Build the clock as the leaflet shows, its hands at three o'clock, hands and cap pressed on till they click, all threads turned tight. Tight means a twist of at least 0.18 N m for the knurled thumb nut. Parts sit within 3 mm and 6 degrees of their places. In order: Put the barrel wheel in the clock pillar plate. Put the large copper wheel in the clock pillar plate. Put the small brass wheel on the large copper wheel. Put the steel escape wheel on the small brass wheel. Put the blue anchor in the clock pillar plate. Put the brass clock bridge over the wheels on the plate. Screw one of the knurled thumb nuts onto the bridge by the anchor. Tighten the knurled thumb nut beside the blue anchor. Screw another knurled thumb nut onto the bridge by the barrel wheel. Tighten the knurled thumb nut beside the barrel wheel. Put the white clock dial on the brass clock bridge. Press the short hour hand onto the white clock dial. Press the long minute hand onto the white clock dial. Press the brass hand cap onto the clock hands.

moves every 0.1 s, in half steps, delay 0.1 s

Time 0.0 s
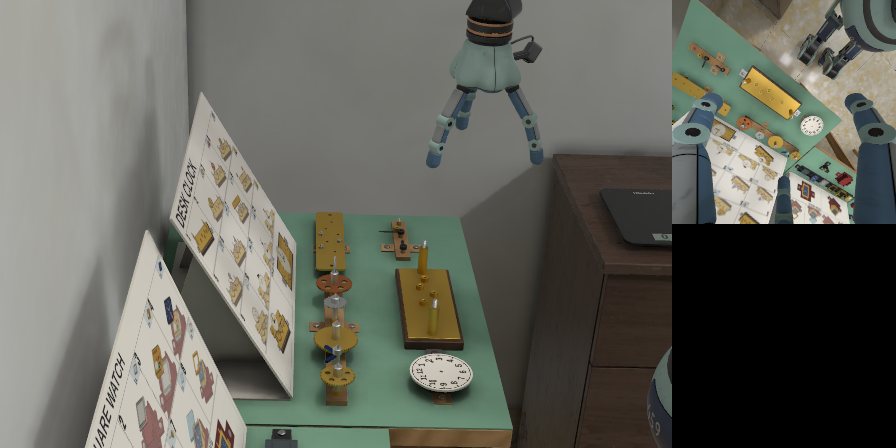C528 R554652603500600500516500401142t500418647i571541647m429541647e633576568

hold
B501498499
B505492495
B510485489
B515478484
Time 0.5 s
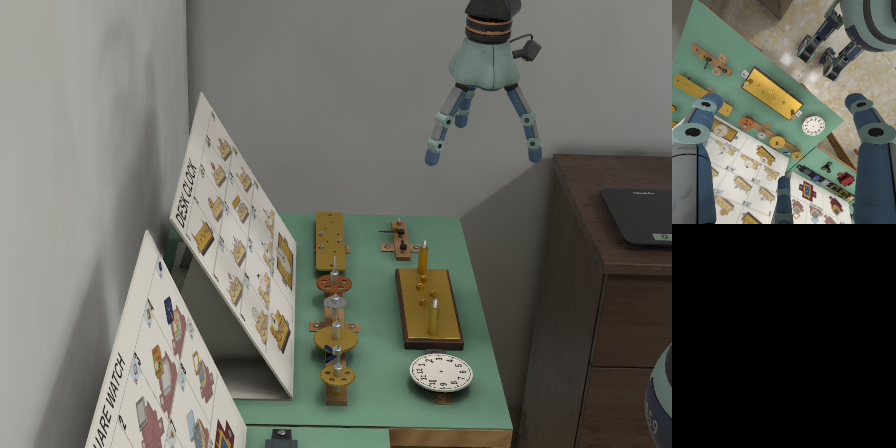C528 R554652605500600500515500401142t500418647i571541647m429541647e632576569

B519473481
B521469479
B521467478
B521467478
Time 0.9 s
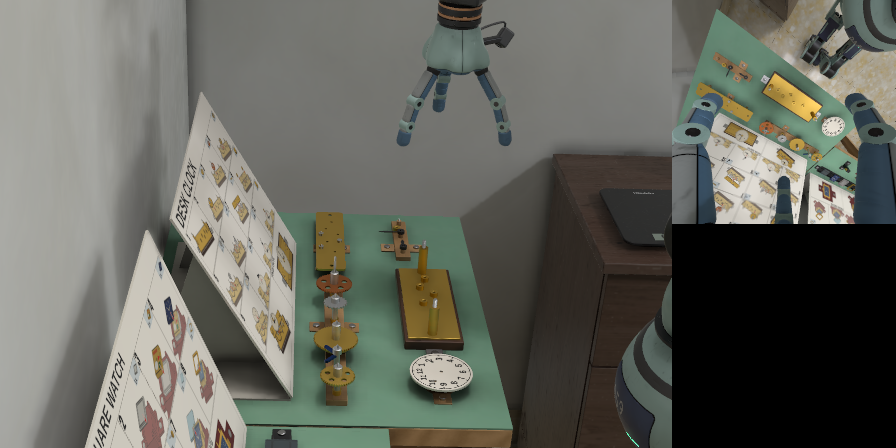C528 R545652621500600500509500400142t500418647i571541647m429541647e623576580

B520469479
B517474481
B514479485
B509486490
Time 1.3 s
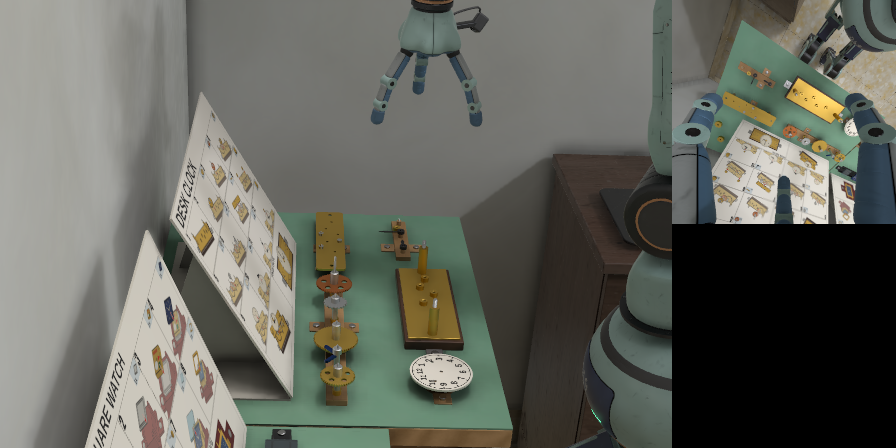C528 R538652639500600500503500400142t500418647i571541647m429541647e613576592

B504493495
hold
hold
hold
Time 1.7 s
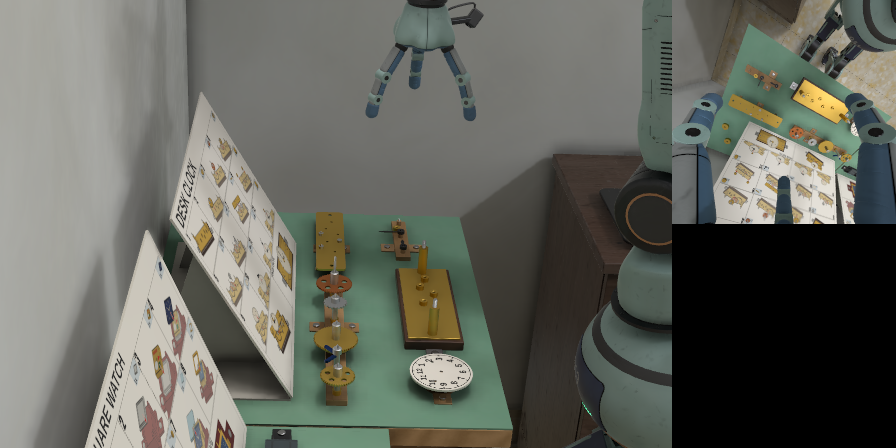C528 R537652642500600500501500400142t500418647i571541647m429541647e610576596

hold
hold
hold
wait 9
R498492496t500508500i493496500m507496500
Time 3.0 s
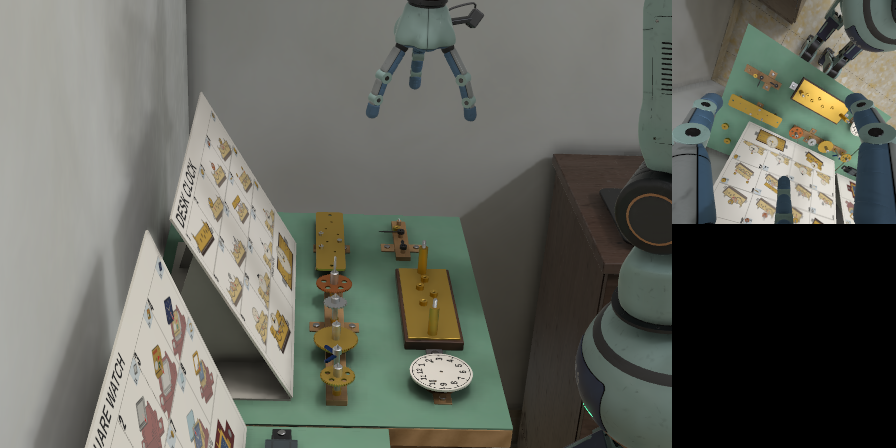C528 R537652642500600500501500400142t500418647i571541647m429541647e610576596

R497488489500502500500t500512500i490494500m510494500
R492498479500504500500t500511500i490495500m510495500
R487514472t500508499i491495499m509495499
R481528459500504500500t500506500i491495500m509495500
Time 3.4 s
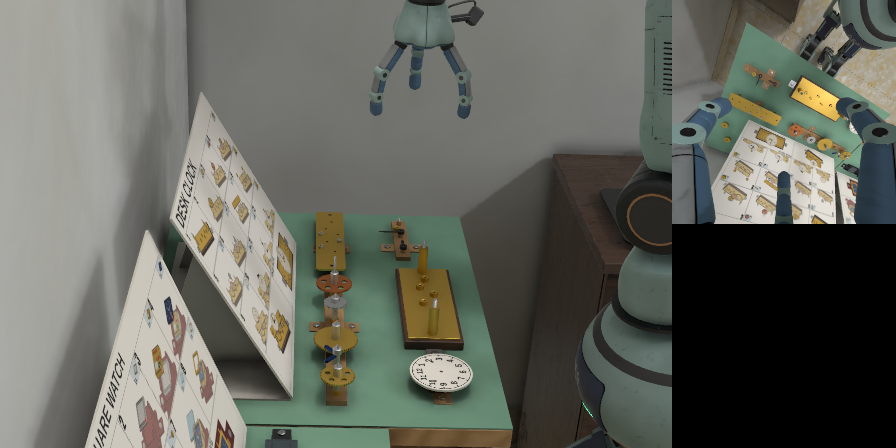C528 R536651640500600500500500400125t500429647i561535647m439535647e611575596

R476536446t500505500i491494500m509494500
R472542438499502501500t500506500i490494500m510494500
R472544438499502501500t500507500i490494500m510494500
R472544438499504499500t500508500i490494500m510494500
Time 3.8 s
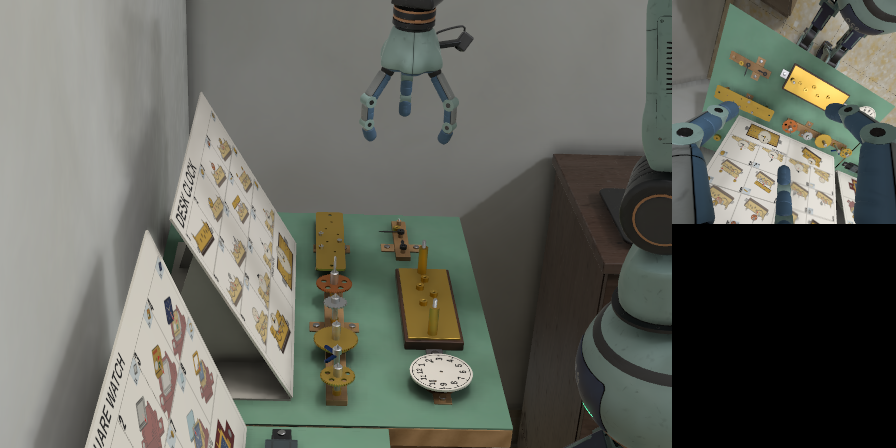C528 R531658629500600501498501400103t500437647i550529647m450529647e610575598

R469544435t500508500i490494498m510494498
R471546434499502501500t500508500i490494494m510494494
R471546434499504501500t500508500i490494490m510494490
R471544436499504501500t500508500i489494488m511494488
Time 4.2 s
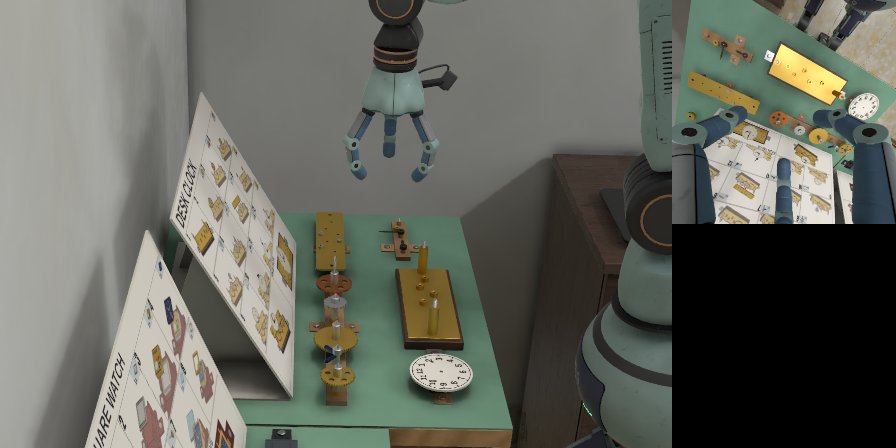C528 R525668614501600500496501400077t500447647i537521645m463521645e606576600

R471544436t500512494i490494491m510494491
R472544435499502501500t500512491i490495496m510495496
R471544434499504501500t500512489i491495499m509495499
R471544436t500512491i491495500m509495500
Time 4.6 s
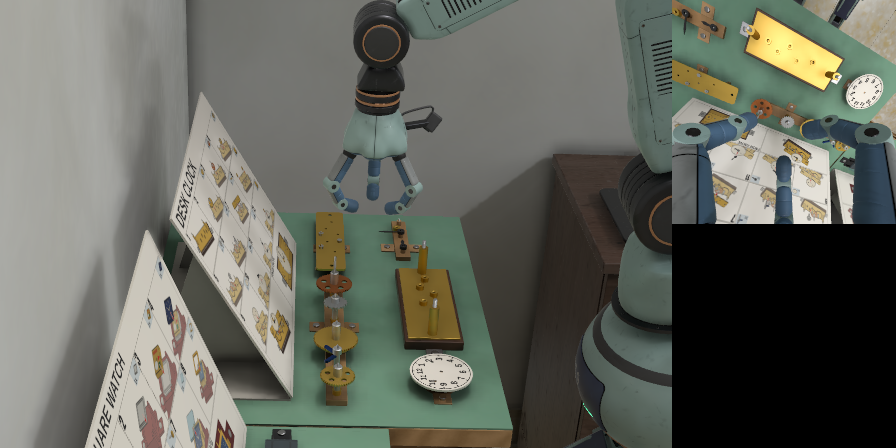C528 R519678600500600500493500400048t500461642i524514633m476514633e597578600

R471546436499502501500t500509495i495497500m505497500
R472544438499504501500t500507498i496498500m504498500
R474542439t500505499
R477538450499502499500t500505500
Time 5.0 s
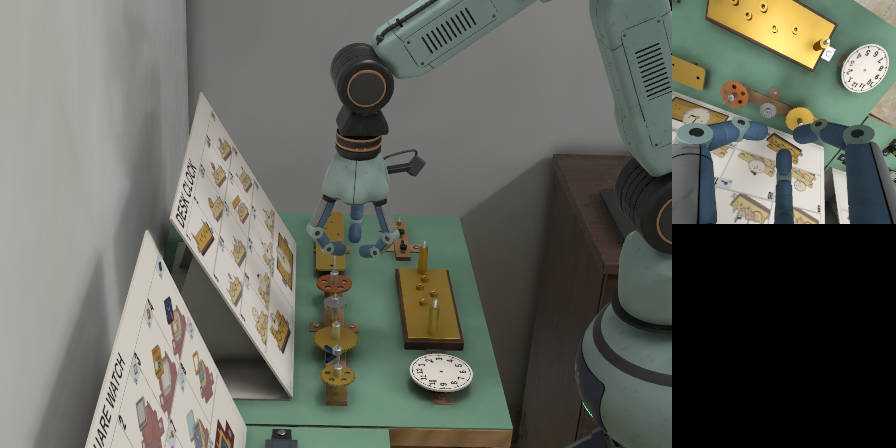C528 R513688586500600500491500400028t500473633i517510633m483510633e587582597

R482536460500502500500t500508500
R489540474499504501500t500505498i495497497m505497497
R494542486t500504500i500500499m500500499
R498536496i501500500m499500500
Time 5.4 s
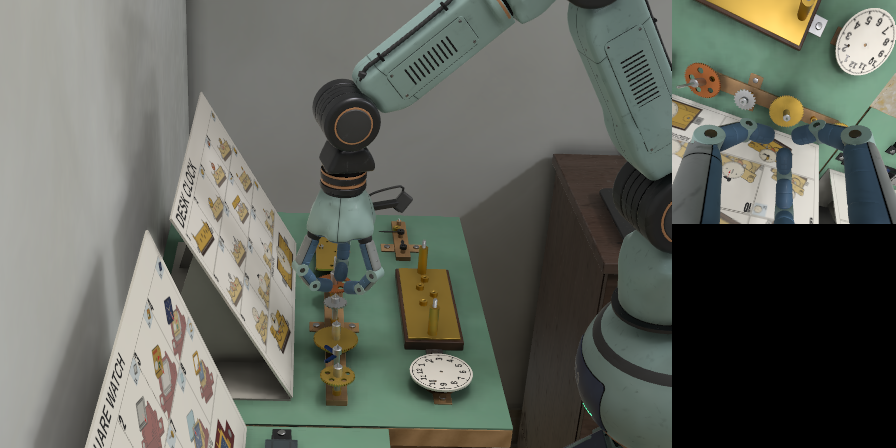C528 R509696577500600500488500401019t500481633i514509633m486509633e579585594

R500528500
R500514500
hold
R500500500
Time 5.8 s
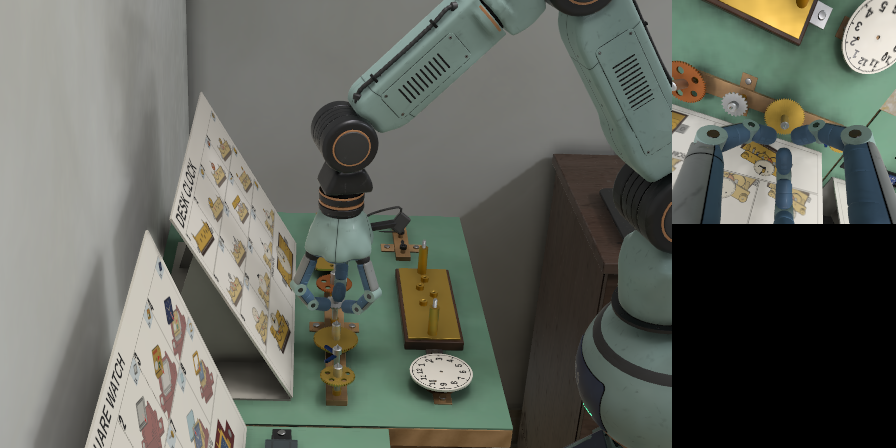C528 R508702576500600500488500401019t500482633i515509632m485508632e576587593

hold
R500502500
R500514500
R503528500
R503534500
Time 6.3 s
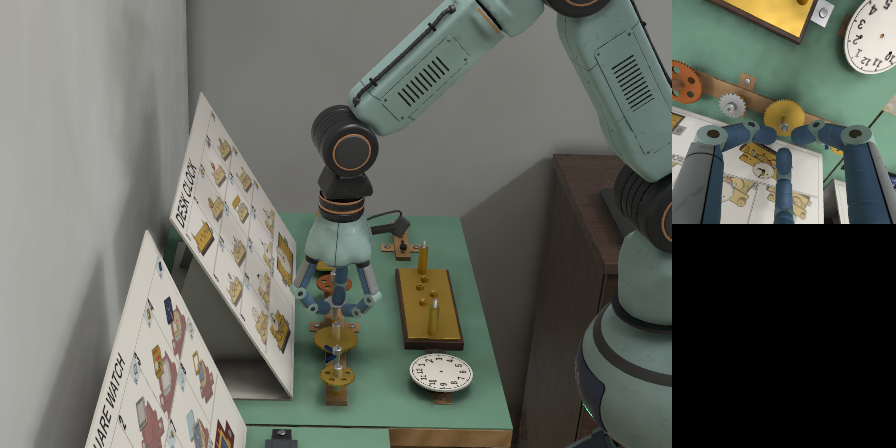C528 R508705576500600500488500401019t500482633i515509632m485509632e575588593

R500532500
R500526500
R500518500
hold
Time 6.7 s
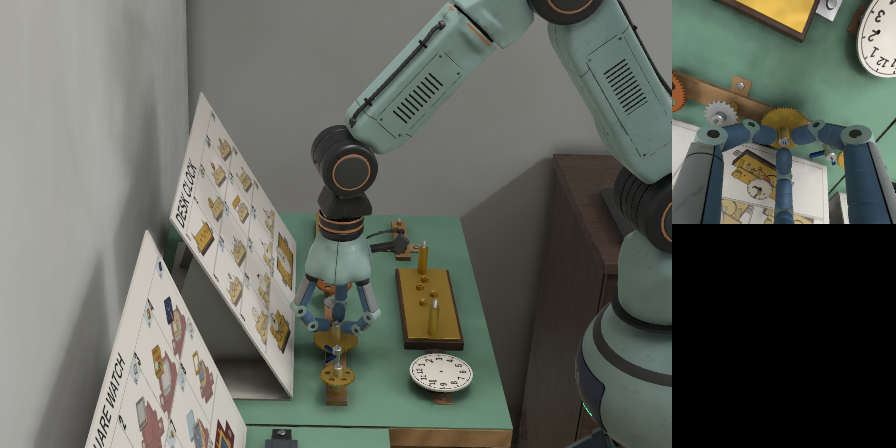C528 R509711576500600500488500401019t500482633i515509632m485509632e572590592

hold
hold
Rt500505499i496498500m504498500
hold
Rt500505500i496498500m504498500
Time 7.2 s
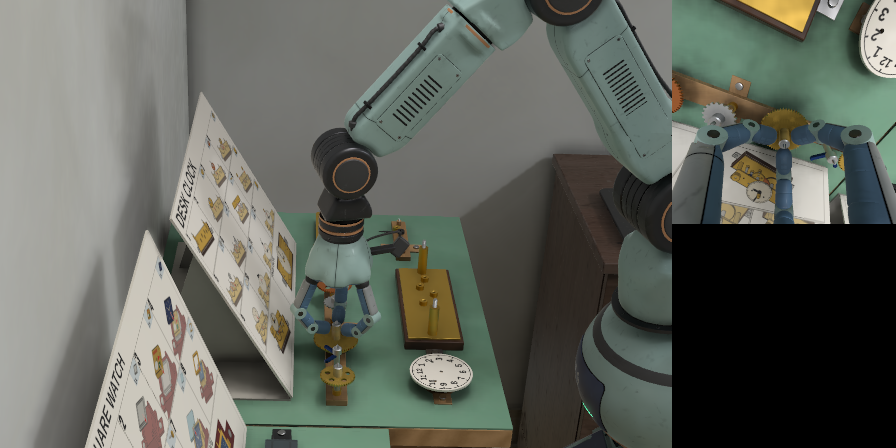C528 R509711576500600500488500401017t500484633i515508632m485508633e571590592

Rt500504500i496498500m504498500
Rt500501500i496498500m504498500
Rt500501499i497498498m503498498
Rt500504496i493496494m507496494
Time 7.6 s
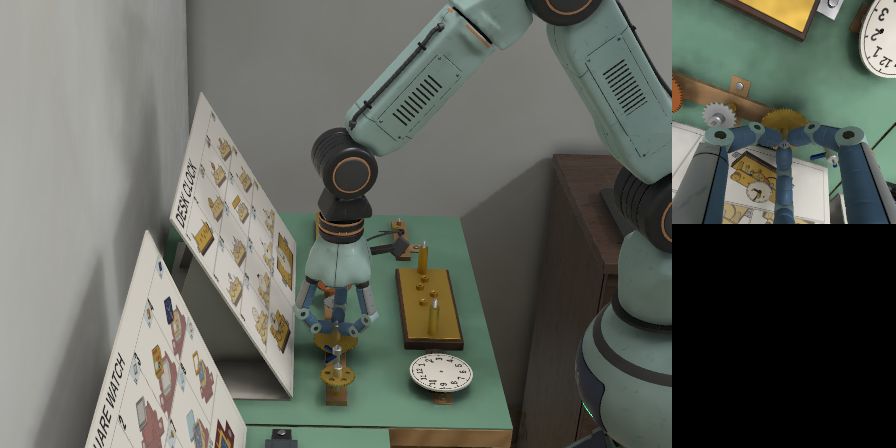C528 R509711576500600500488500401009t500488633i511506633m489506633e571590592

Rt500508494i489494490m511494490
R500494500t500509494i489494491m511494491
R500484500t500508495
R501474501
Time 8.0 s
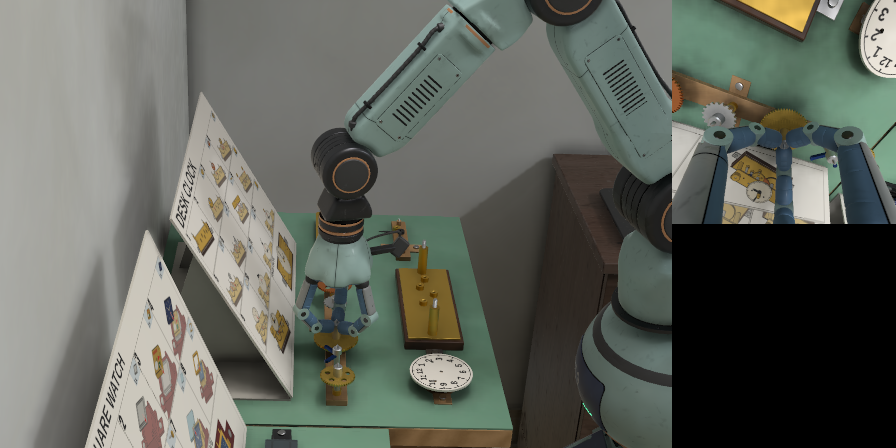C528 R509711576500600500488500401007t500489631i510505632m490506632e572590592

R506468505
R515474516
R528486528501502499500
R544496544501504499500
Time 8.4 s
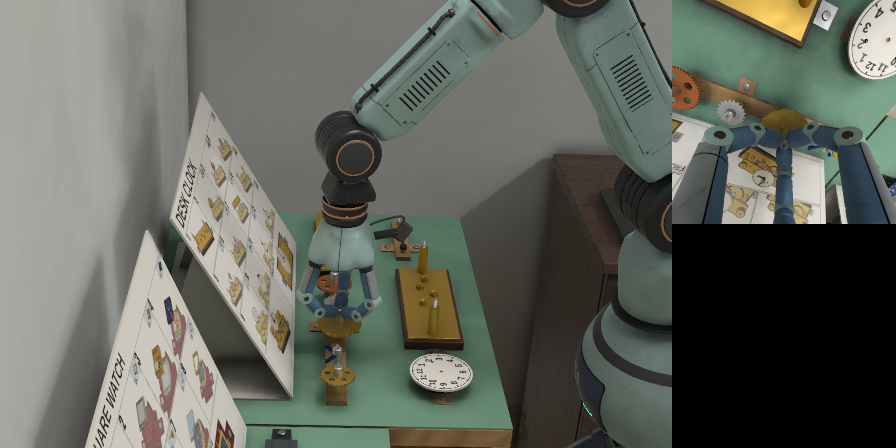C528 R510705578500600500488500401007t500489631i510505632m490506632e576587593

R557500556500506500500
R568500559500508500500
R575498554500506500500
R580498545501506499500
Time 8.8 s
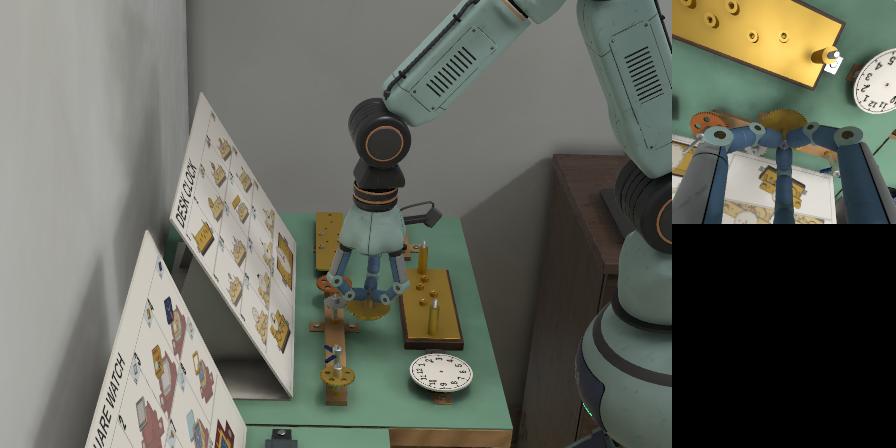C528 R522705589500600500484500401007t500489631i510505632m490506632e585583597

R584500535501504499500
R576500523
R557500514
R534500507
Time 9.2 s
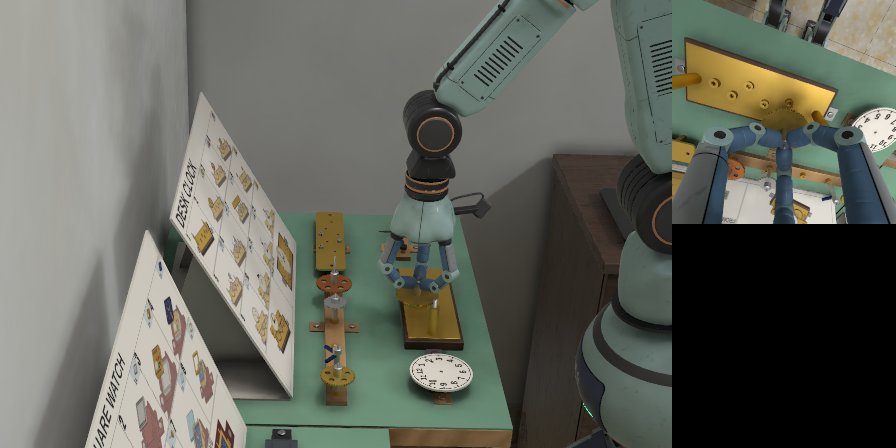C528 R539705597500600500481500402007t500489631i510505632m490506632e598578600

hold
hold
hold
R501504496
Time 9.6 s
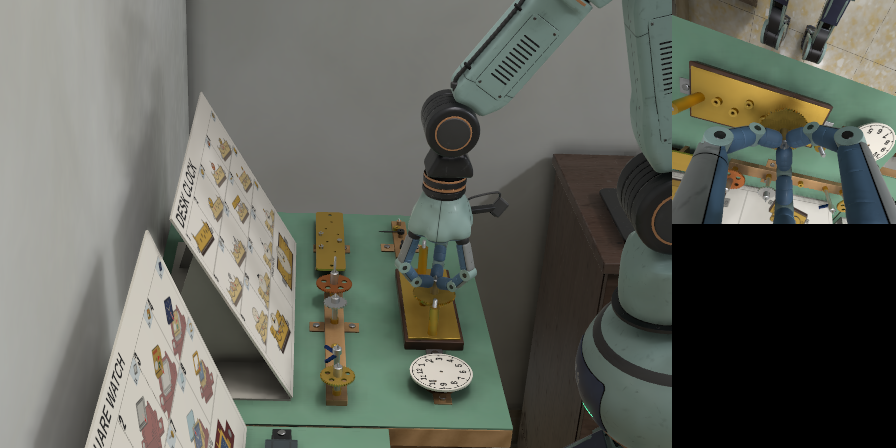C528 R544705598500600500481500402007t500489631i510505632m490506632e602577600

R504508493
R501512496
R500514500
R500514500m510493492
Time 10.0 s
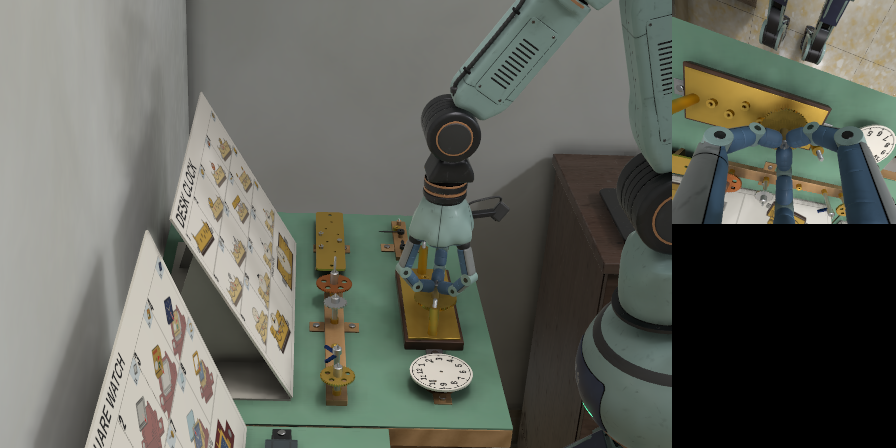C528 R544707597500600500481500402007t500489631i510505632m490506632e600577600

R500512500
R500506500
hold
hold
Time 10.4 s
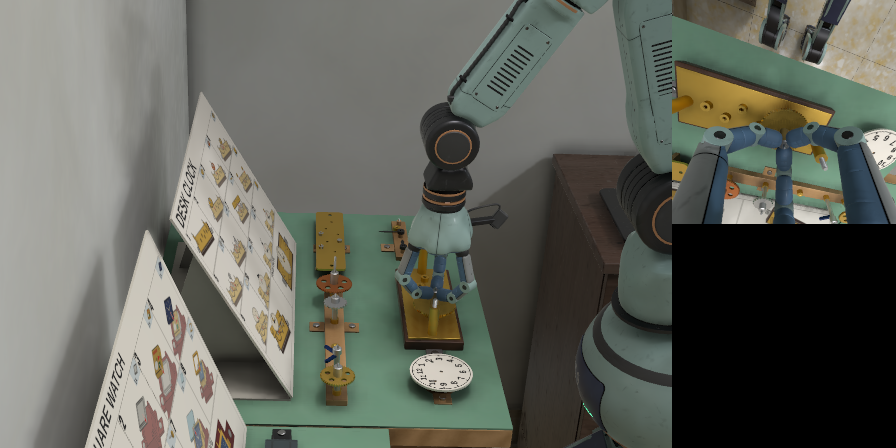C528 R544709597500600500481500402007t500489631i510505632m490506632e598578599

R500500500t500504498i494497496m505496496
Rt500500499i499500500m501500500
Rt500498500i502501500m498501500
Rt500496500i504502500m497502500
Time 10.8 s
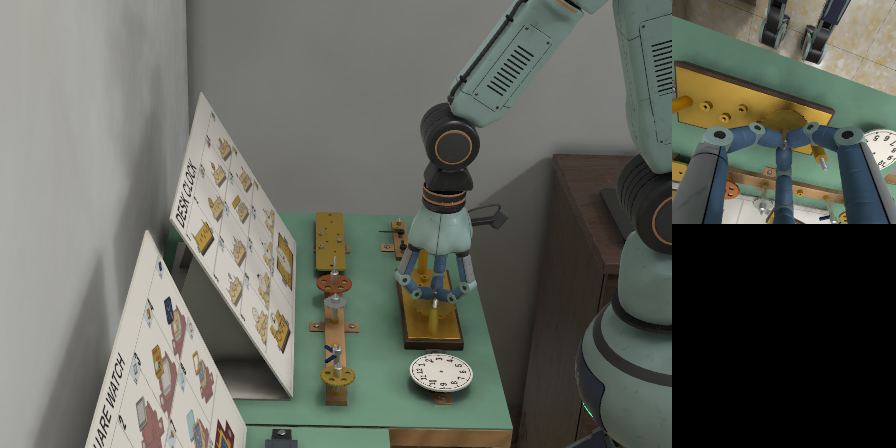C528 R544709597500600500481500402008t500488632i510506632m490506632e598578599

Rt500496500m497502500
Rm498501500
Rm498501500
Rt500499500i501501500
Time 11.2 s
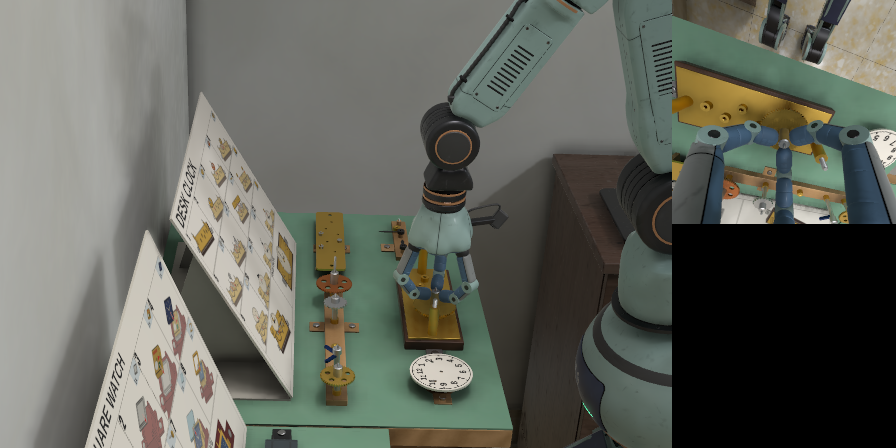C528 R544709597500600500481500402016t500484632i514508632m486508632e598578599

R500494500
R500484500t500499501
R500472500
R500462500500498500500
R497454500500490500500
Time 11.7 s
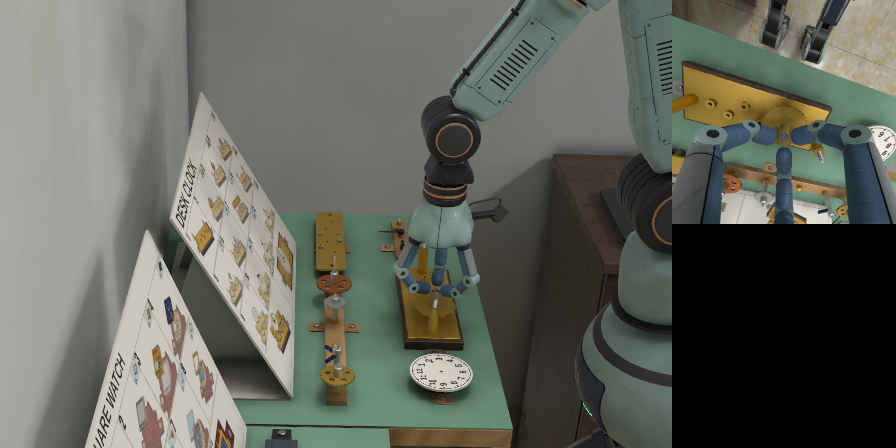C528 R544706597500600500481500402018t500483632i515508632m486509632e601577600

R492448503500482500500
R478454510500478500500
R461472516500478500500
R442488523500476500500
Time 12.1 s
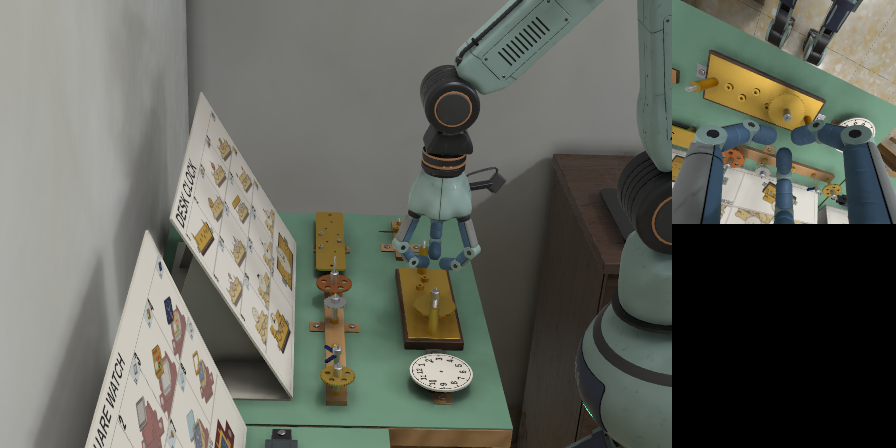C528 R542695598500600500493500400018t500483633i515508632m485509632e608576600

R424496531500476500500
R416500534500476500500
R409500536500476500500
R413500535500476500500
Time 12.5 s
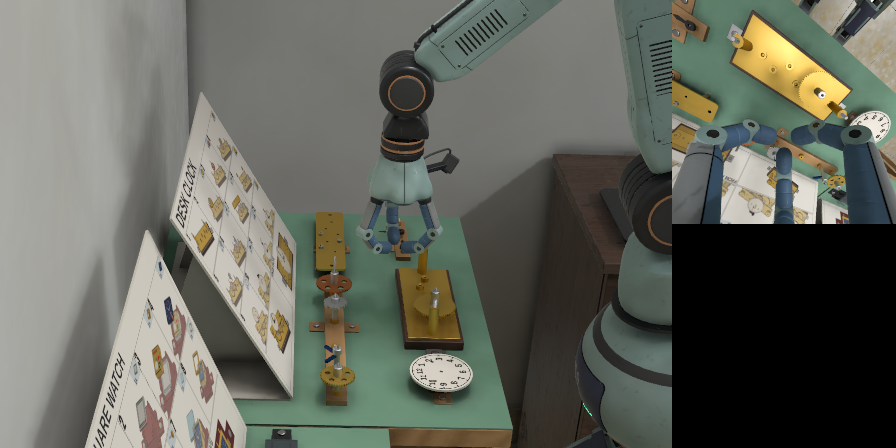C528 R527694604500600500511500401018t500483633i515508632m485509632e596578600

R427502531501478501500
R446508521501478501500
R464520513500476503500
R481530507500482503500
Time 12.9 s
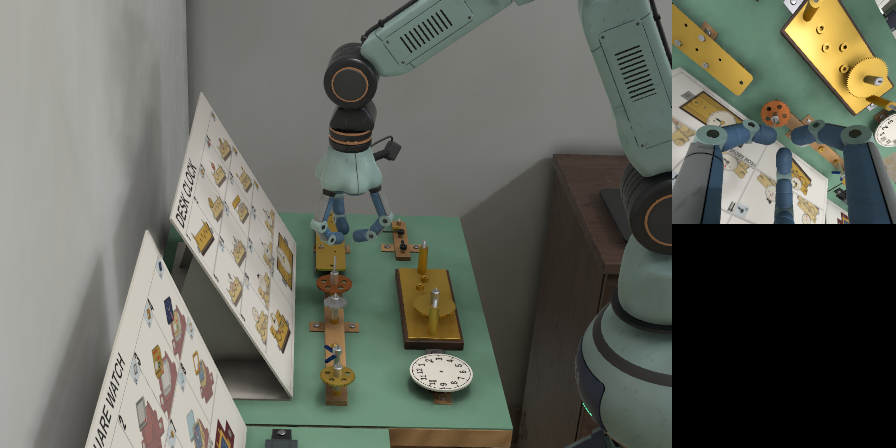C528 R511694610501600500528500404018t500483633i515508632m485508632e582584602

R492532503
R499526501500498500500
hold
hold
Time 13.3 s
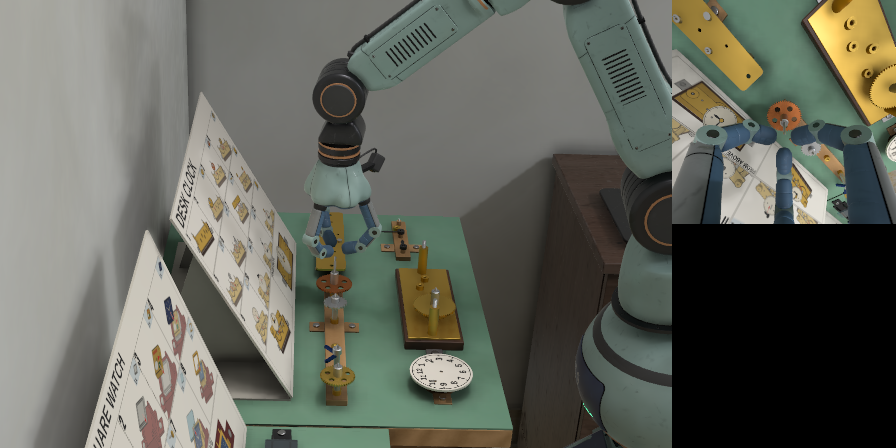C528 R508701612500600500536500407018t500483633i515508632m485508632e577586603

hold
hold
R500518500
R500534500
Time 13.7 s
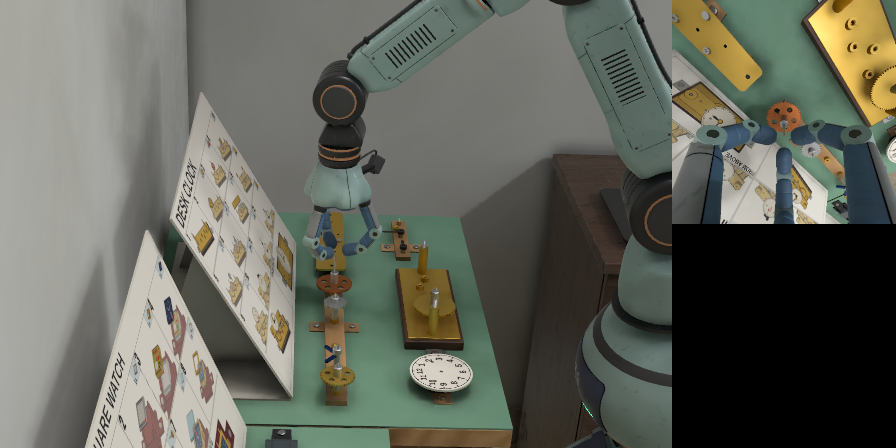C528 R508701612500600500536500407018t500483633i515508632m485508632e577586603

R500540500
R500538500
R500528500
R500518500
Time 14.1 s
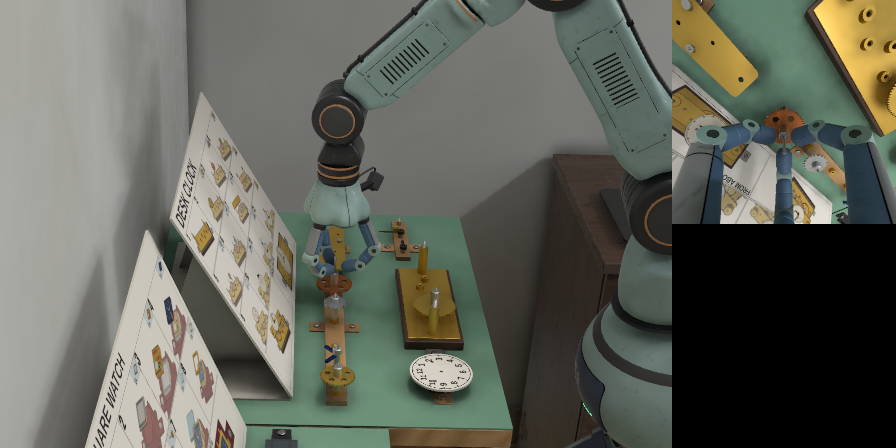C528 R508709612501600500536500407018t500483633i515508632m485508632e573589603

R500510500
hold
hold
hold
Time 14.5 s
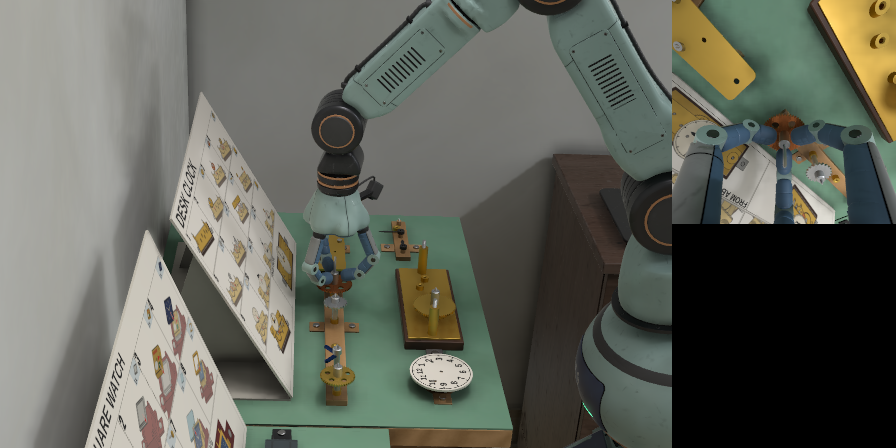C528 R508712612500600500536500407018t500483633i515508632m485508632e571590603

Rt500505500i496498501m504498501
hold
Rt500505500i496498500m504498500
Rt500504500i495497500m505497500
Rt500502500i499500500m501499500
